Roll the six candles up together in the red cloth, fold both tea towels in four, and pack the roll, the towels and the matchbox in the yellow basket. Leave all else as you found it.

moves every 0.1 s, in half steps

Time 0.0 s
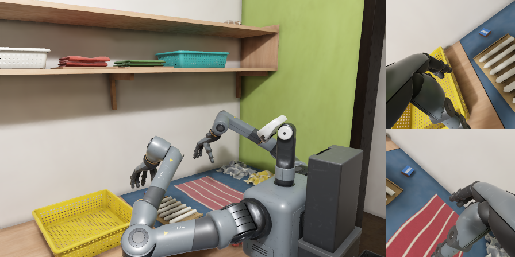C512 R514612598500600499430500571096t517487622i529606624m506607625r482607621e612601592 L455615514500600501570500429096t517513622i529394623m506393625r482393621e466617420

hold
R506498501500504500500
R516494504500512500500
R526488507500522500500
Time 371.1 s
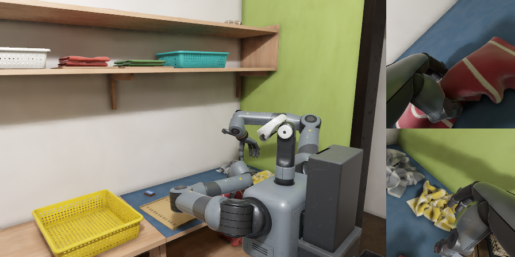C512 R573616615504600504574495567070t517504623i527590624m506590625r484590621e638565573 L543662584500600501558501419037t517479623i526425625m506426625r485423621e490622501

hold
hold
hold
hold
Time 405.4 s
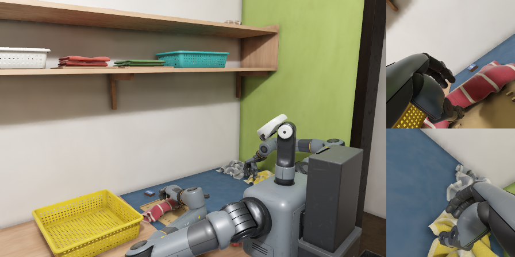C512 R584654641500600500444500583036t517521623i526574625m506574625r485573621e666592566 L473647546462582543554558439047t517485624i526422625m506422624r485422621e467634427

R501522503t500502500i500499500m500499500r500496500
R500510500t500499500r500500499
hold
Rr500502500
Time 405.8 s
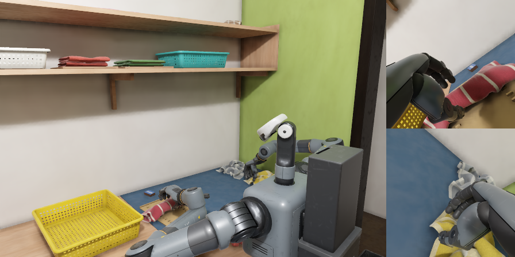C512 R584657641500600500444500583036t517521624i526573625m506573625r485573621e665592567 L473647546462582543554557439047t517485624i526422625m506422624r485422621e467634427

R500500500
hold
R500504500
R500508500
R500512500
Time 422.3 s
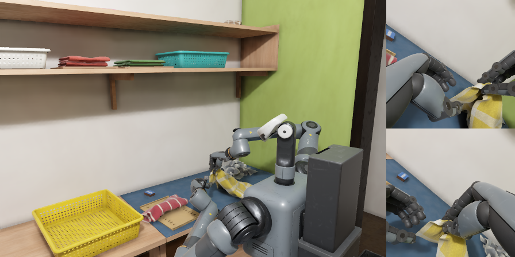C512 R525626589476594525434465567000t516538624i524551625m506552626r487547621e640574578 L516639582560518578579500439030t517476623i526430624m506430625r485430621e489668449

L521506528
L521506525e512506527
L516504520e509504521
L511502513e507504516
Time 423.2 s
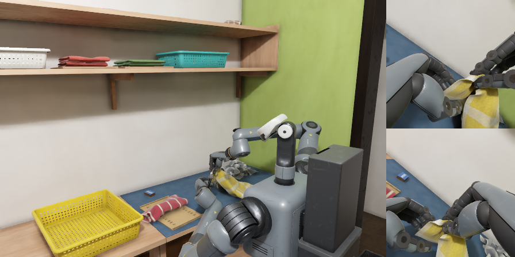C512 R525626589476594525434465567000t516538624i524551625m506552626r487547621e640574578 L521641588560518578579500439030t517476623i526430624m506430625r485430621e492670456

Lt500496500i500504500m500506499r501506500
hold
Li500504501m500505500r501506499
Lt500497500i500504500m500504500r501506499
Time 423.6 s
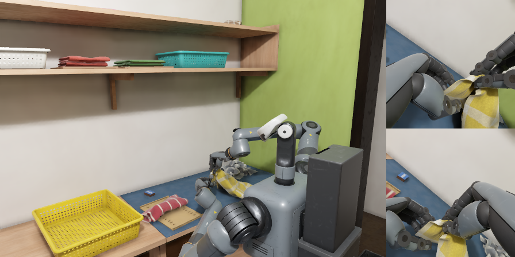C512 R525626589476594525434465567000t516538624i524551625m506552626r487547621e640574578 L521641588560518578579500439022t517473623i525433625m506435624r486436621e492670456

Li500505500m500504501r500506500
Lt500497501i499506500m500505500
Lt500497501i500505500m500505500r500505500
Lt500496501i499506500m500506500r500505500
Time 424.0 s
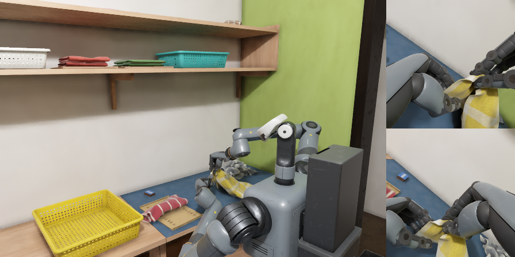C512 R525626589476594525434465567000t516538624i524551625m506552626r487547621e640574578 L521641588560518578579500439012t517469624i525440625m506442625r487443621e492670456

Lt500494500i499506500m500505500r500505500
Lt500493500i499506500m500506500r500504500
Lt500493499i499506499
Lt500494500i499507499m500506500r500506500
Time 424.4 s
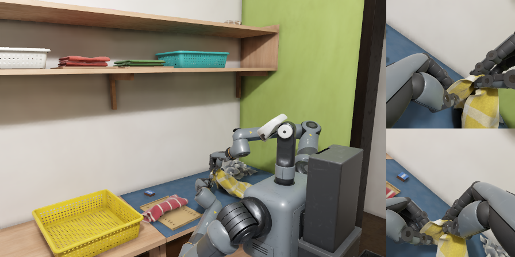C512 R525626589476594525434465567000t516538624i524551625m506552626r487547621e640574578 L521641588560518578579500439000t517463624i524447625m506448625r487448621e492670456

Lt500494500m500505500
Lt500493499
Lt500492497i500505498m500504498
Lt501485495i499509497m500506497
Lt502480493i499512495m500507496
Lt502478492i499513495m500507496
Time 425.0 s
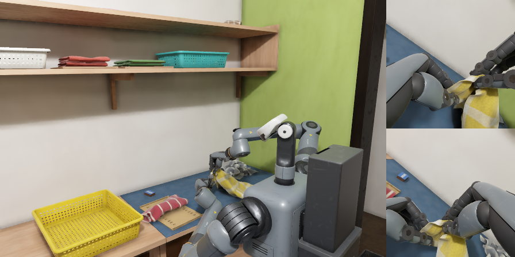C512 R525626589476594525434465567000t516538624i524551625m506552626r487547621e640574578 L521641588560518578579500439000t517462625i524449625m506450626r487453621e492670456

hold
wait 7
Rt503518494i499490496m500494497r500502501
Rt502506497i500501499m500503498r499509501
Rt501490499i501515501m500515500r498519501
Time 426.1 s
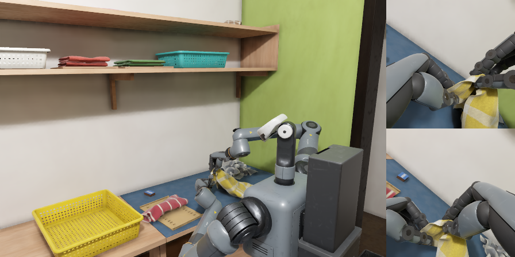C512 R525626589476594525434465567000t516538624i524553625m506554625r487553621e640574578 L521641588560518578579500439000t516462625i524449625m506450626r487453621e492670456

Rt501483499i502516499m500517499r498520500
Rt501482500i502518499m500514499
Rt500490500i501510499m500508499r499508499
Rt500497500
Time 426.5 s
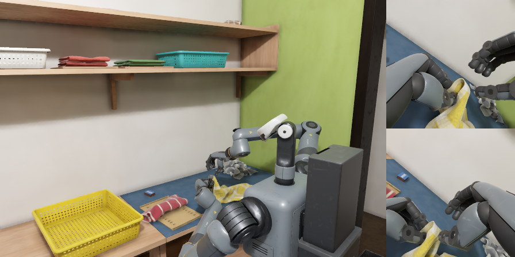C512 R525626589476594525434465567032t517522623i526571624m506570624r485570621e640574578 L521641588560518578579500439000t516462625i524449625m506450626r487453621e492670456

Rr500502500
hold
hold
hold
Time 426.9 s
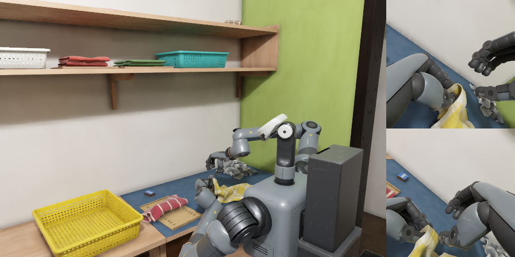C512 R525626589476594525434465567034t517521623i526572624m506572624r485572621e640574578 L521641588560518578579500439000t516462625i524449625m506450626r487453621e492670456

hold
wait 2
R501498498 L498500499
R505490498 L492498489
R512480500 L483492477
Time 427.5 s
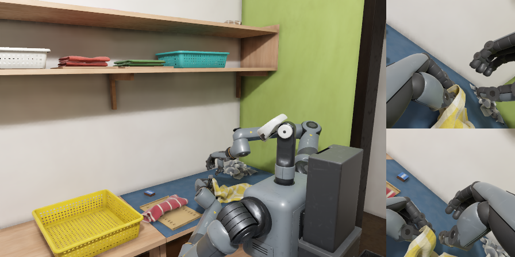C512 R526625588476594525434465567034t517521623i526572624m506572624r485572621e641574578 L520641587560518578579500439000t516462625i524449625m506450626r487453621e492670455

R522472505496500503500 L477478467497500505500
R530468512494502506500 L476464461493500512500e447458476
R537472520492502510500 L480452466489498517500e439442487
R539480528490502510500 L485444473487498520500e442434502
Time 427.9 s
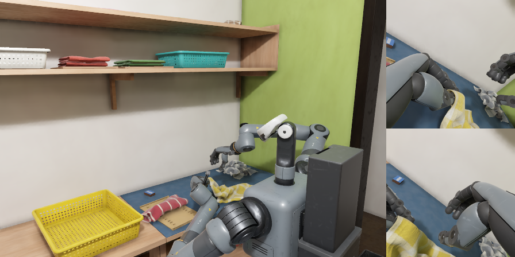C512 R531619590473594523436465568034t517521623i526572624m506572624r485572621e650578574 L516635580559524578579502439000t516462625i524449625m506450626r487453621e482662450

R539490533487502511500 L489442478486500522500e446430507
R538496535486502513500 L488442480486500522500e451428510
R536496534487504516500 L488442480486498522500e456428510
R536496534487504516500 L489440478486498522500e462428511
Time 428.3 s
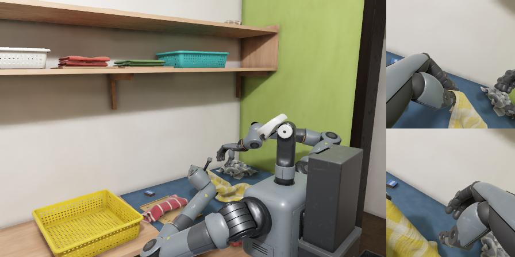C512 R540617598463592513441466573034t517521623i526572624m506572624r485572621e661586569 L513622575552543574579510439000t516462625i524449625m506450626r487453621e471647452

R537498532486502513500 L491440479488498521500e469428510
R534500530486502513500 L493442484490498522500
R528502527488502514500 L497442489494498524500
R524506522486502513500 L503444495495498525500
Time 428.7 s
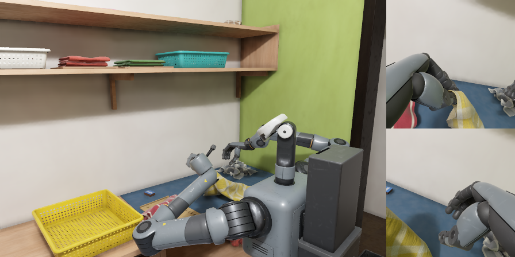C512 R547616604454588505446467577034t517521623i526572624m506572624r485572621e669593563 L511609571542556571578519440000t516462625i524449625m506450626r487453621e466632455

R520508518486500513500e519524483 L504446500500498525500
R517510514486500513500e515524485 L508448502502498526500
R512512511486500513500 L508450502502498526500
R513514509486500513500 L508448502500496525500
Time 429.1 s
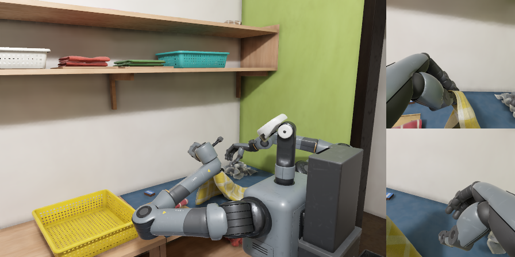C512 R550618607445583496449471581034t517521623i526572624m506572624r485572621e672597560 L512597571529563572573534441000t516462625i524449625m506450626r487453621e465622461

R513514509483500514500 L508448502501496523500
R513514509483498514500 L511448501503498524500e501448519
R511516508486498513500 L508450502502498526500
R511514508486500513500 L508448502502498526500
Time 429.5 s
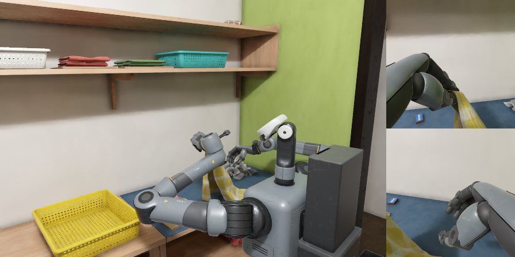C512 R552621609437576486451475584034t517521623i526572624m506572624r485572621e674601557 L513586572515567573567547443000t516462625i524449625m506450626r487453621e465611466

R511514508486500513500 L511448501503498524500
R511514508486500513500 L509450500503496524500
R511514508486498513500 L509450500503498524500
R511514508486498513500 L508450502503498524500
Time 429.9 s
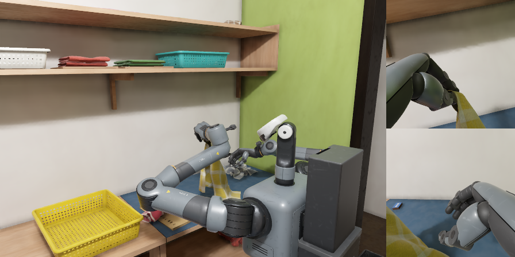C512 R554624610431569479453479586034t517521623i526572624m506572624r485572621e675605555 L515576572503567574559559445000t516462624i524449625m506450626r487453621e467601470

R508512507487500511500 L508460502501498519500
R504510505492500507500 L506472501501498514500
L502486501
R500502500499500502500
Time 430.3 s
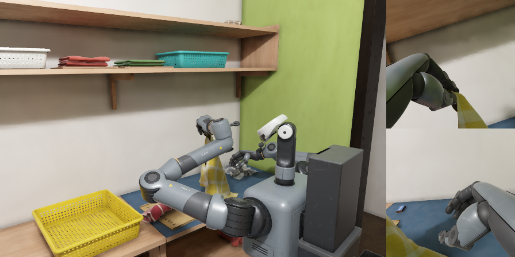C512 R556626612427562473454483587034t517521623i526572624m506572624r485572621e676608554 L516569572493566575552566446000t516462624i524449625m506450625r487453621e469596472

L498500499500500500500
hold
hold
hold
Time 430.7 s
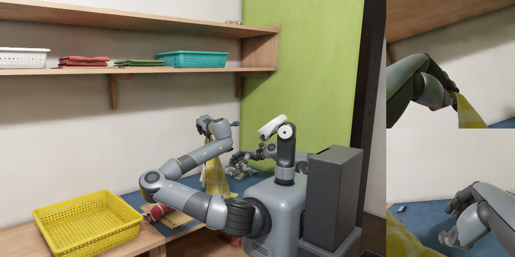C512 R556626612426562473454483587034t517521623i526572624m506572624r485572621e676608554 L516568572493566575552566446000t516462624i524449625m506450625r487453621e469596472

hold
hold
hold
hold
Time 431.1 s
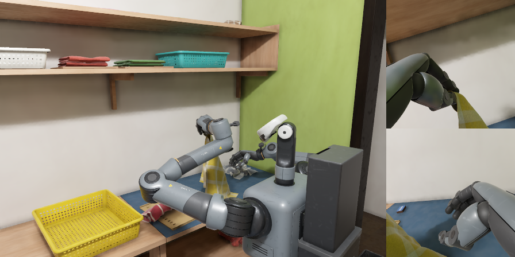C512 R556626612426562473454483587034t517521623i526572624m506572624r485572621e676608554 L516568572493566575552566446000t516462624i524449625m506450625r487453621e469596472

hold
hold
hold
hold
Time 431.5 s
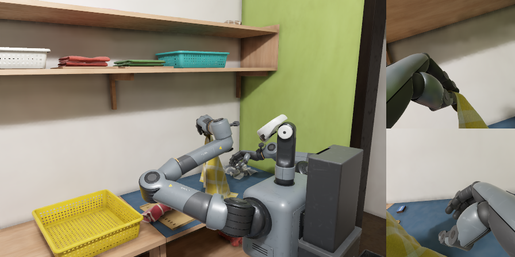C512 R556626612426562473454483587034t517521623i526572624m506572624r485572621e676608554 L516568572493566575552566446000t516462624i524449625m506450625r487453621e469596472

hold
hold
hold
hold
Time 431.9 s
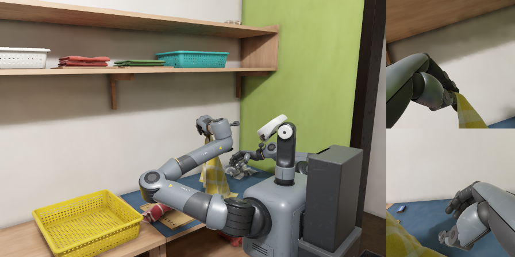C512 R556626612426562473454483587034t517521623i526572624m506572624r485572621e676608554 L516568572493566575552566446000t516462624i524449625m506450625r487453621e469596472

hold
hold
hold
hold
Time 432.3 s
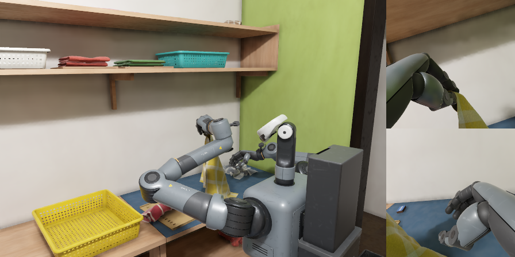C512 R556626612426562473454483587034t517521623i526572624m506572624r485572621e676608554 L516568572493566575552566446000t516462624i524449625m506450625r487453621e469596472

hold
hold
hold
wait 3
R496498500 L496498498 B499500498
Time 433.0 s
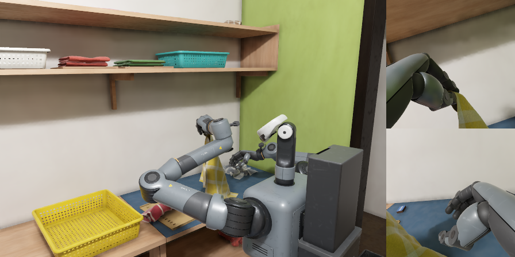C512 R556626612426562473454483587034t517521623i526572624m506572624r485572621e676608554 L516568572493566575552566446000t516462624i524449625m506450625r487453621e469596472

R487498502500498500500 L489498499e499494493 B497500494
R483500506 L486500501500498500500 B495500489
R483500506500498500500 L486500504 B493500486
R483500506 L485500506500498500500 B493500486
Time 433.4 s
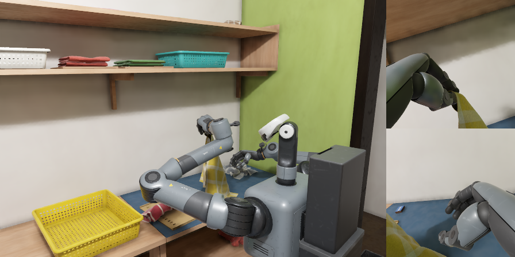C512 R558626612426562474455483588034t517521623i526572624m506572624r485572621e678606554 L517568573494566575551566445000t516462624i524449625m506450625r487453621e470596472

R484500505500498500500 L486498501 B495500490
R484500500500498500500 L484500496500496500500
R479498497500496500500 L483502493500496500500
R480500496 L484502491500496500500
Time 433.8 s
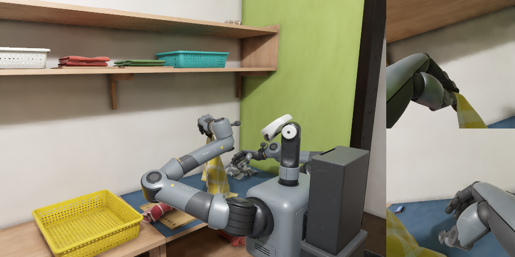C512 R558626612426562474455483588034t517521623i526572624m506572624r485572621e678603555 L517568573494566575551566445000t516462624i524449625m506450625r487453621e470597472

R486500497500498500500 L490500492
R496500498
hold
hold
